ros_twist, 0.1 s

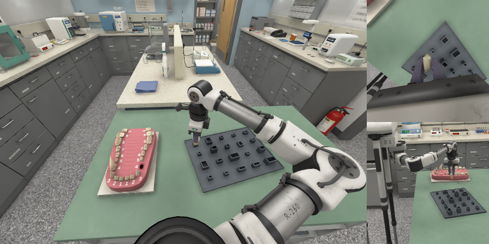R 652 -86 154, 1 -1 -100, 94 -33 1, 20. Base. Head -3 42. Camera 253 -5 608, 74 -5 -67, -6 -100 0

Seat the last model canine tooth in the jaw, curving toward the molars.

twist: {linear: {x: -0.061, y: 0.230, z: 0.001}, angular: {x: 0.01, y: 0.06, z: -1.17}}
gripper: {position: 0.000}
cmd_vel: {linear: {x: 0.000, y: 0.000}, angular: {z: 0.00}}
head: {pan: 0.00, tilt: 0.00}
